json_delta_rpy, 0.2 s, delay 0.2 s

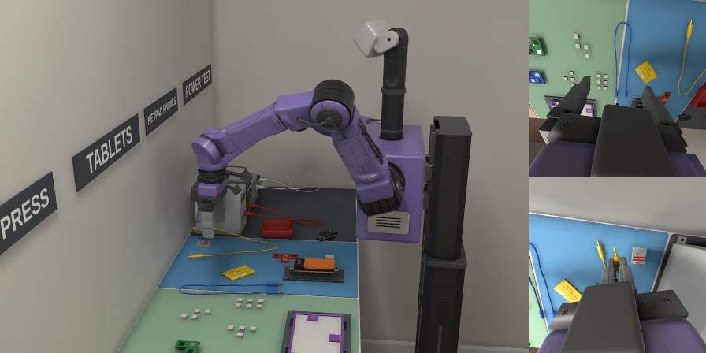R 602 61 87, 20 9 -98, 38 -92 0, 10. L 481 300 196, 0 0 -100, 0 -100 0, 94. Base. Camera 34 1687 814, 21 -92 -32, -98 -21 -2

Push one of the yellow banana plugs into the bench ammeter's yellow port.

{"right": {"position": {"x": -43.3, "y": -18.1, "z": 21.6}, "rotation": {"roll": 0.1, "pitch": 0.3, "yaw": -1.8}, "grip": 0.00}}
